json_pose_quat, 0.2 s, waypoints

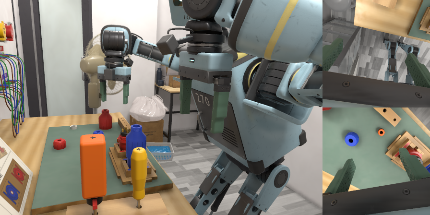R 438 -134 187, 0 1 -100, -78 63 1, 78. L 360 333 256, -1 0 -100, 0 -100 0, 110. Base. Camera 593 705 383, -37 -90 -25, -93 37 5
{"right": {"position": [0.438, -0.134, 0.187], "rotation": [0.000, -0.430, 0.903, 0.003], "gripper": 0.078}, "left": {"position": [0.360, 0.333, 0.256], "rotation": [0.001, -1.000, 0.001, 0.007], "gripper": 0.110}, "base": [0.000, 0.000, 0.000]}

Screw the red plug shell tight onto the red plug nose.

{"right": {"position": [0.441, -0.178, 0.178], "rotation": [0.000, -0.587, 0.810, 0.003]}, "left": {"position": [0.360, 0.332, 0.256]}}
